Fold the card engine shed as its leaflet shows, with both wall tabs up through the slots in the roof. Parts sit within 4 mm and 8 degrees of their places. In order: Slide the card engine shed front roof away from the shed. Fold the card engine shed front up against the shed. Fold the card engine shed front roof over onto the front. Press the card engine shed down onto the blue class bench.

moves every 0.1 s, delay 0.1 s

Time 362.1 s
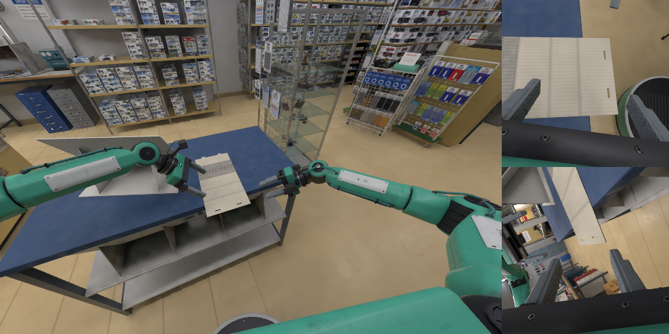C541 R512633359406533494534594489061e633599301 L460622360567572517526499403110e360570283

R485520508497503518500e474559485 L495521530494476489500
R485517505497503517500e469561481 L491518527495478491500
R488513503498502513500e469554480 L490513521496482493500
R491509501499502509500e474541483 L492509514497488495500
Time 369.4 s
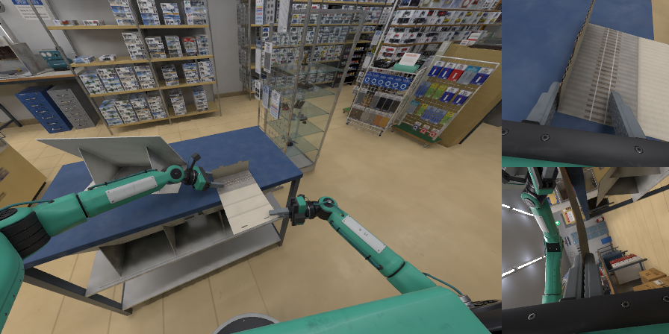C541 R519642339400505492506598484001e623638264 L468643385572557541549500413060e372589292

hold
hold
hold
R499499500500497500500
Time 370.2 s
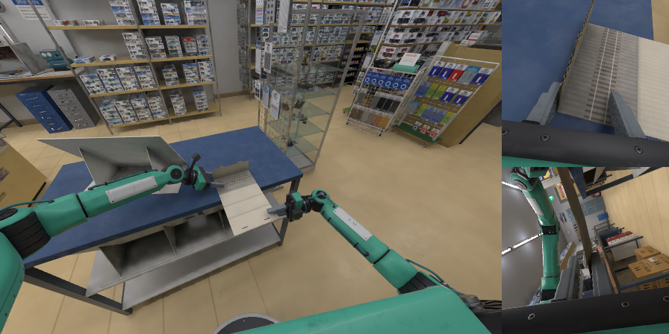C541 R516642340407500464506598484015e614639279 L468643385572556541549500413060e372589292

R495500502498478503500
R497499501499486502485
R499499500500493501500
R500499499
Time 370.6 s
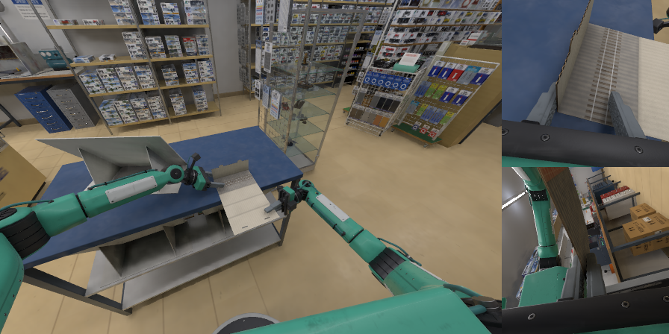C541 R515642341418496443506598484001e605639290 L468643385572556541549500413060e372589291

hold
R500499499499500500500
R499495499496500498500
R499490500492500497500
R499484501487500495500
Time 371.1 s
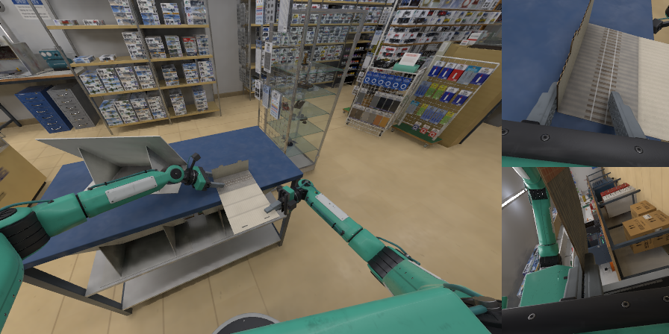C541 R515641341417495444508598480001e605638290 L468643385572556540549500413060e372589291

R498478503482499492500
R497472506476500490500
R495468510472500489500
R494466514470500488500
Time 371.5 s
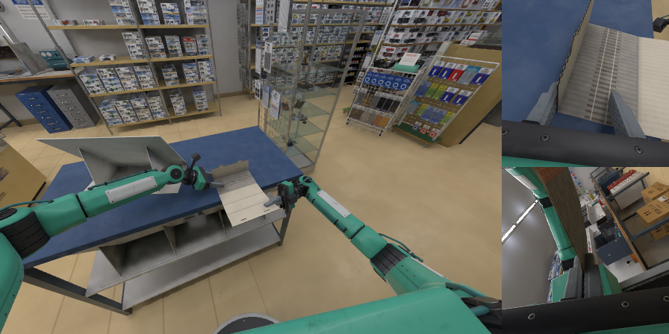C541 R514632343417489446520586453001e607635293 L468643385572556540549500413060e372589291

R492467517470500488500e503485516
R491468520470500488500
R490470523470500488500
R489472526470500488500
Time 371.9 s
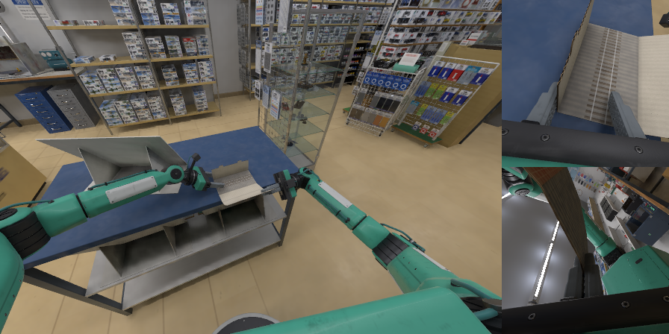C541 R511619351414483452533553422001e608629300 L468644385572557540549500413060e372589291

R487475529469501488500
R487478531470501488500
R486482533470501488500
R486486535470501488500
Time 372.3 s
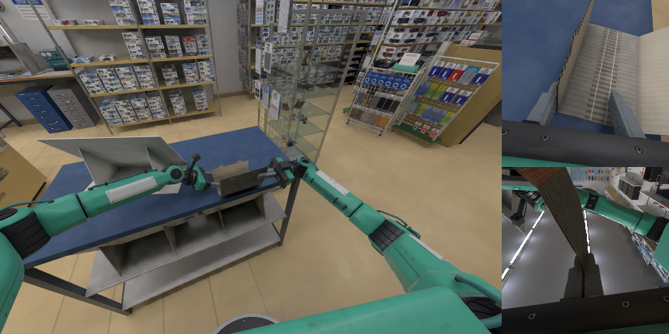C541 R506609363411480460539509408001e606622308 L468643385572556540549500413060e372589291

R485490536469501488500
R486495535470501488500
R486499534470502488500
R486504534469502488500
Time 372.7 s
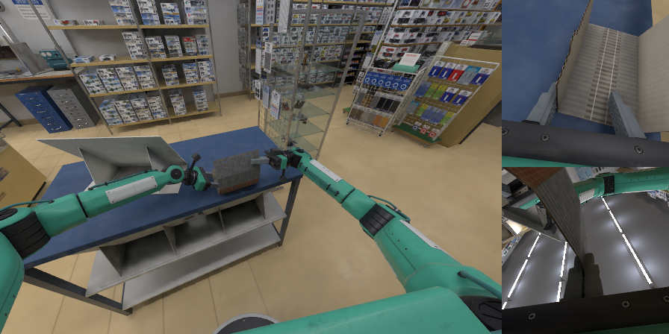C541 R499606378407481468537462415001e600616317 L469643384572556540549500413060e372589291

R487507534468502487500e483483519
R488511531468502487500e484483517
R490513526469502488500
R494513519472502489500
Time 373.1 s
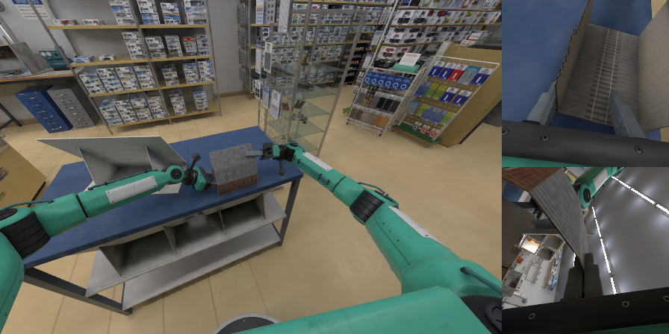C541 R494609391404487475525422442001e593608325 L469643384572556540549500413060e372589291

R496512513473502489500
R498513509471502488500
R499512506470502487500
R501511503470502487500
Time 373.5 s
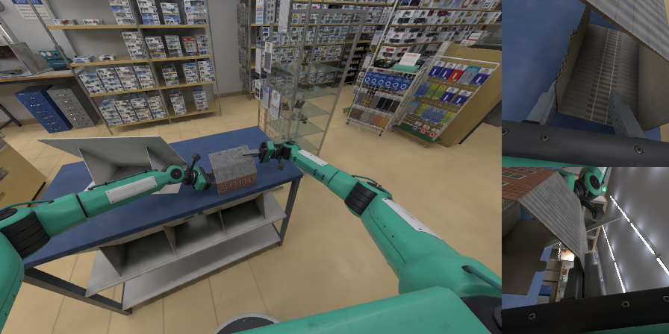C541 R491615397402495479509403479001e591605327 L469643384572556540549500413060e372589291

R502509499472501488500
R503507497476501489500
R503505496480501491500
R503503496486501494500
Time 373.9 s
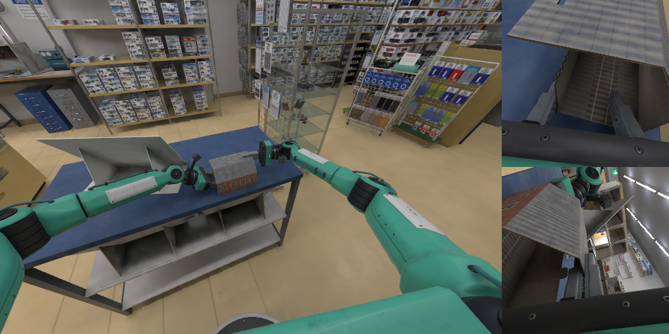C541 R491619397402503480493402517001e593601328 L469643384572556540549500413060e372589291

R502502497491501496500
hold
hold
R502499499499501499500
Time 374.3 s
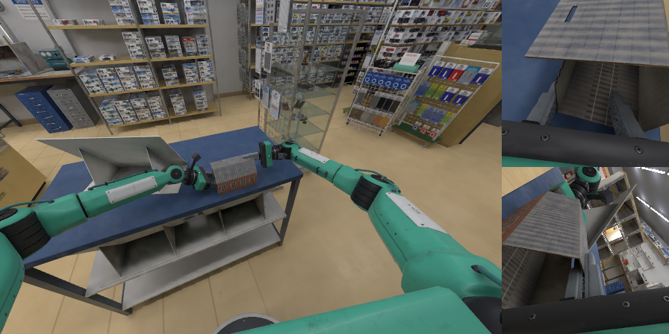C541 R492620396402506480489405529001e594600328 L469643384572556540549500413060e372589291

R502501498496501498500
R502502497493500497500
R502503497491500496500
R502503497490500495500
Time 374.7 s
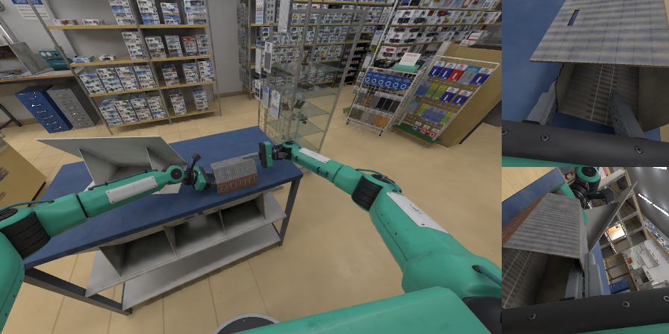C541 R492620395402507479486408535001e595599328 L469643384572556540549500413060e372589291

R502502498490500495500
R501501500490500495500
R500502501492501496500
R500502501495501498500
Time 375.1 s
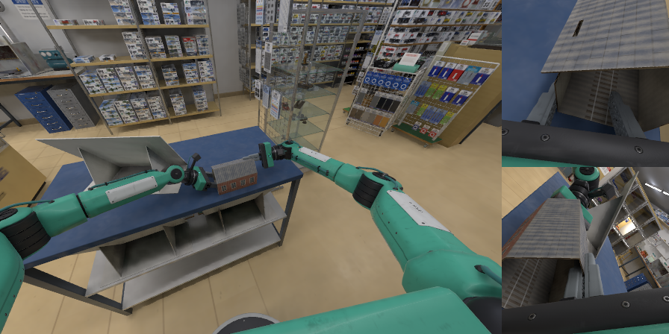C541 R492621395403510478480415548001e594597329 L469643384572556540549500413060e372589291

R500502502498500499500
R500502502499500499500
R500502502
R500502502
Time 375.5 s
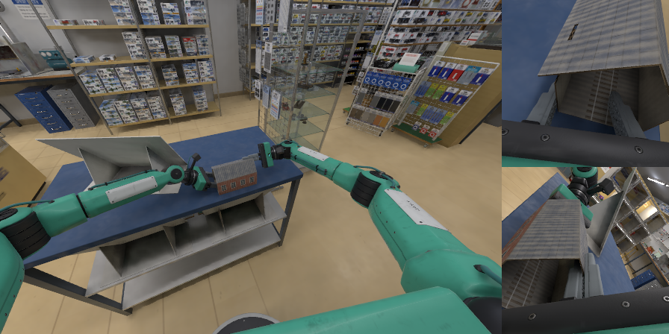C541 R492622396403511478479417551001e593597330 L469643384572556540549500413060e372589291

hold
hold
hold
R501503498501500500500
R502505497502500500500
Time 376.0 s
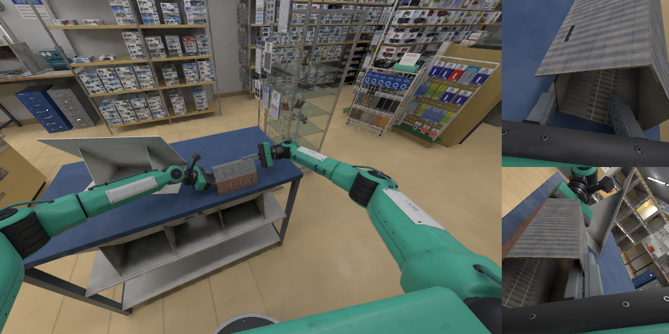C541 R491623397403511478479416551001e592598330 L469643384572556540549500413060e372589291

R502506497500500499500
R501507498497500498500
R501508499496500498500
R501510499497500498500
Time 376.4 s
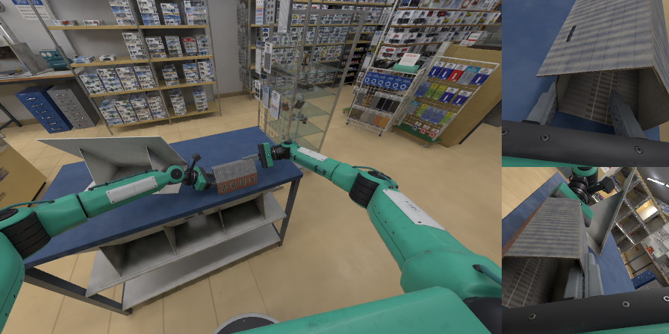C541 R492623397403510478479417552001e592598330 L469644385572556540549500413060e372589292

R501511499497500498500
R501512499
hold
hold
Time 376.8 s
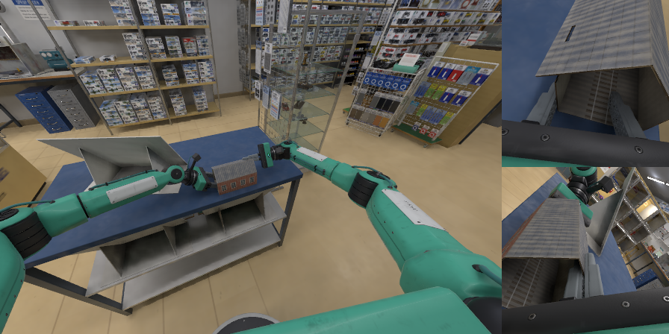C541 R491623397403510478479417552001e591598331 L469644385572556540549500413060e372589292

R501507498499500498500
R501502498501500499500
R501498499
R501495499
R502494497e503494501
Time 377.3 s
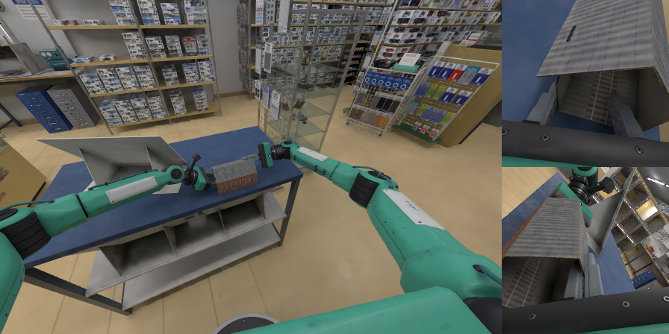C541 R492622396403511478479417551001e593597330 L469643384572556540549500413060e372589291

R502496496e503495501
R502499497
R501501498
R501503499
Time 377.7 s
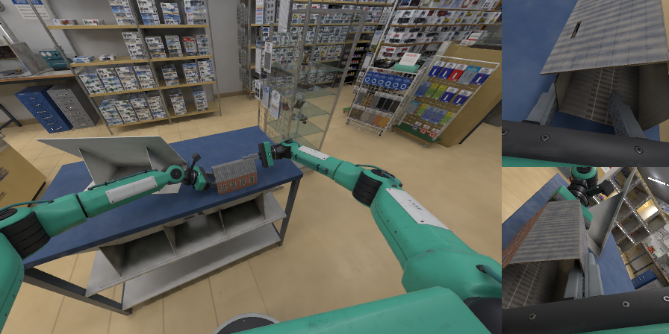C541 R492621395403511478479417551001e594596330 L469643384572556540549500413060e372589291

R501504500
R500505501
R500505501
R500505500
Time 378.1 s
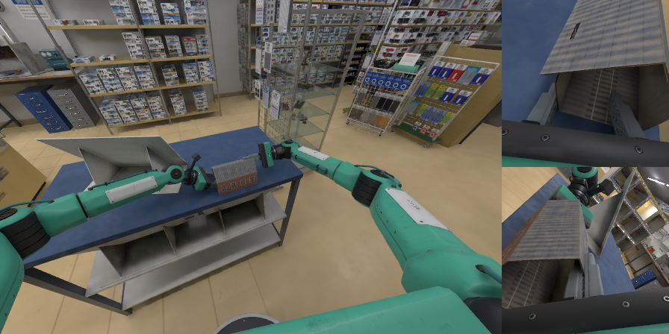C541 R492622396403511478479417551001e593597330 L469643384572556540549500413060e372589291

R500505500
R500502501
hold
hold
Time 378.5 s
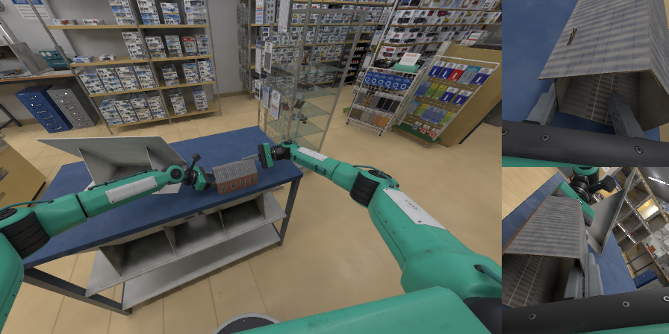C541 R492624396403511478479417552001e592597330 L469643384572556540549500413060e372589291

hold
R501500499
R501501498
R501503498499500499500
R501503499
R501503500
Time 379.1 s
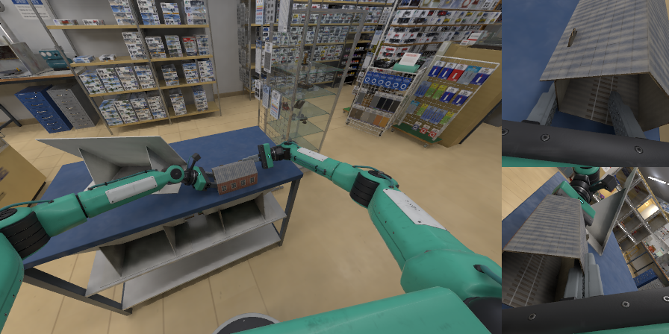C541 R492624396403511478478418552001e592597330 L469643384572556540549500413060e372589291

R501503499
R501503499
R501503499500500499500
hold
hold
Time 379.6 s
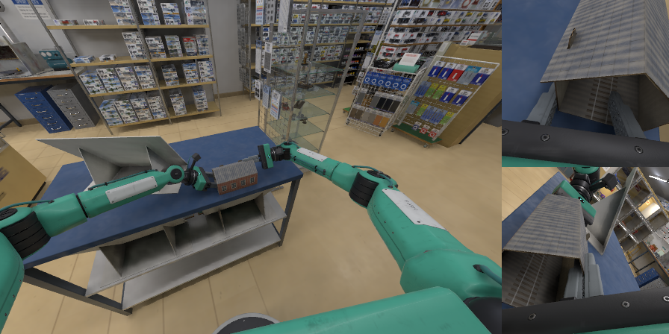C541 R492625396403511478478418553001e592597330 L469643384572556540549500413060e372589291

R501502499500500500515 L500502499500500501512
R501500499 L499499499
R504499501 L496496498
R509497503 L492492495
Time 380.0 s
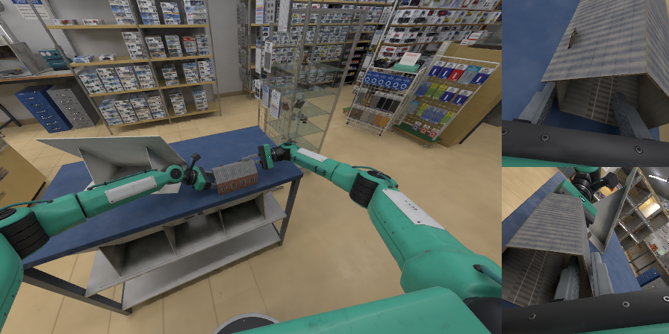C541 R492625396403511478478418553016e592597329 L468643383572557540549499413072e371588290

R522498507 L485488492
R533497512500500500508 L479488490500500501504
R531496510 L478488486
R524493504500500500518 L479487483500500500504
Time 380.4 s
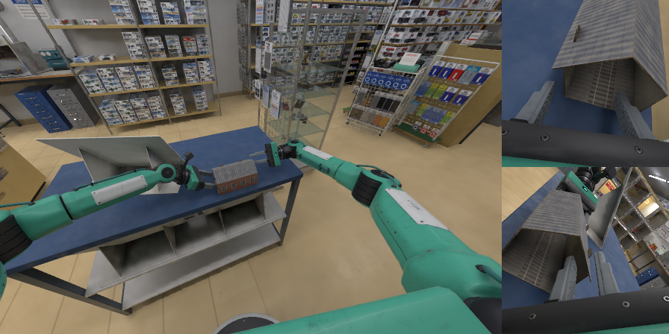C541 R503624401403511478478418553024e594596329 L460638380571558540549500413076e365585285

R523485499 L484485475e482490481
R529478497501500500513 L490483468500500500504e481485480
R530476497 L498481462e482483480
R526479496500500500505 L504482459500500500503e484482481
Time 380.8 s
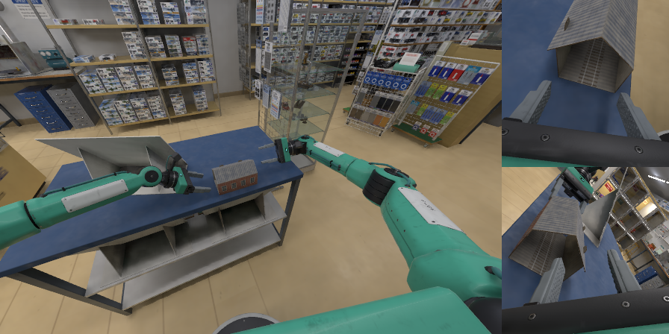C541 R515617400403512478478418553055e603592327 L455632368571557540549500413084e356579276

R518484497 L507483461
R512490497 L508485466
R505495498 L506491479
hold
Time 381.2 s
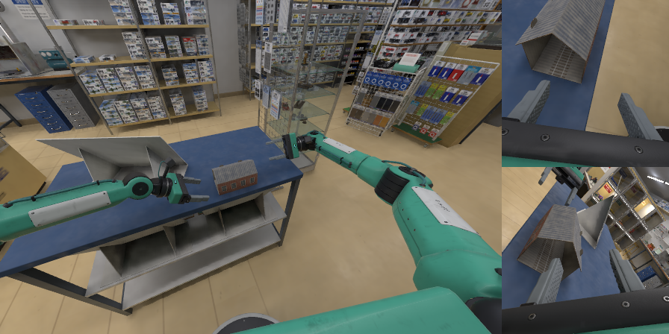C541 R520613400403512478478418553060e607590326 L458626355571557541549500413087e352573270

hold
hold
hold
hold
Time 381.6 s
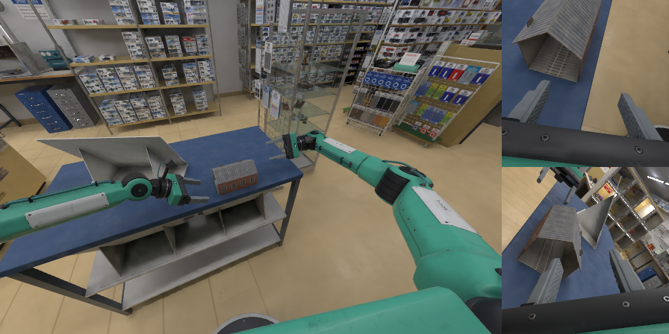C541 R520613400403512478478418553060e607590326 L458627354571557540549500413087e352573270

hold
hold
hold
hold
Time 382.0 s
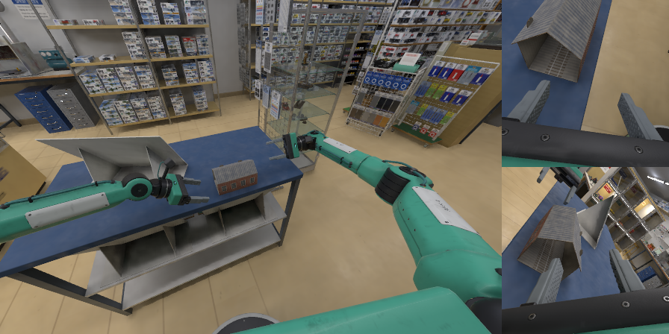C541 R520613400403512478478418553060e607590326 L458627354571557540549500413087e352573270

hold
hold
hold
hold
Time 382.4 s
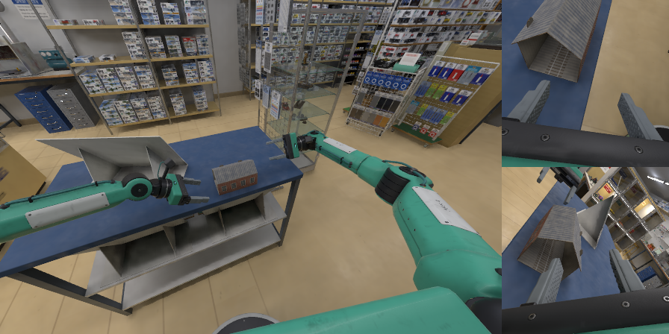C541 R520613400403512478478418553060e607590326 L458627354571557540549500413087e352573270

done
